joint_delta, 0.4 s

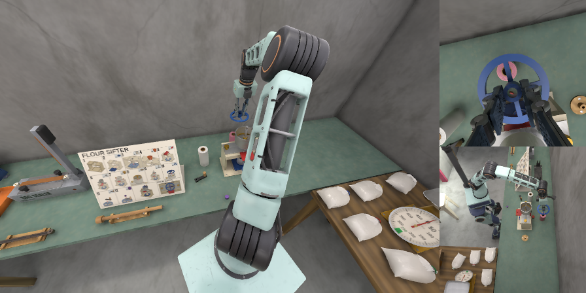R joints 54 37 26 77 -15 60 -12, 523 -366 266, 15 -5 -99, -28 -96 0, 25. Torso joints 371. Base. Camera -12 93 727, 59 -36 -73, -52 -85 0

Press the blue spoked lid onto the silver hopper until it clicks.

R565335521624572534473487
